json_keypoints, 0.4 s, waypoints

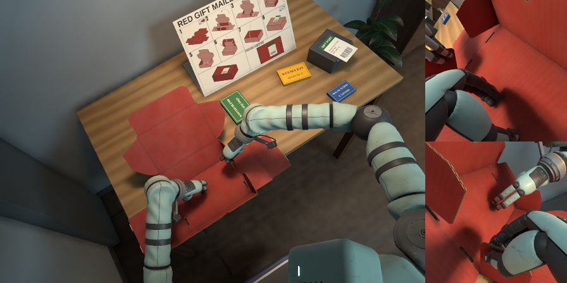R 545 -69 835, 14 1 -99, -5 100 0, 0, tips 13 37 102, 17 46 104, 3 46 104. L 512 101 799, 5 12 -99, -5 99 12, 44, tips 13 -11 104, 18 -68 106, 4 -68 105. Base. Camera 179 91 1811, 42 -13 -90, -51 -85 -12
{"right": {"points": [528.3, -69.6, 953.7, 545.6, -78.7, 834.9, 544.7, -58.7, 834.9], "thumb": [13.0, 36.5, 101.9], "index": [17.4, 46.0, 103.7], "middle": [3.3, 46.1, 103.8]}, "left": {"points": [506.5, 86.2, 917.9, 510.9, 132.7, 802.8, 513.9, 68.8, 795.1], "thumb": [12.5, -10.9, 104.5], "index": [17.7, -68.0, 105.6], "middle": [3.7, -68.0, 104.8]}, "base": [0.0, 0.0, 0.000]}

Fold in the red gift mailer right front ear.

{"right": {"points": [530.7, -49.8, 938.4, 531.5, -66.7, 819.2, 534.7, -47.0, 818.1], "thumb": [17.2, 63.0, 85.9], "index": [16.3, 27.0, 93.7], "middle": [3.9, 36.3, 98.8]}, "left": {"points": [493.8, 90.3, 949.8, 493.6, 140.8, 835.0, 502.0, 69.1, 826.5], "thumb": [12.5, -11.5, 104.4], "index": [19.6, -83.4, 104.9], "middle": [3.7, -68.1, 104.7]}, "base": [0.0, -0.2, 0.000]}
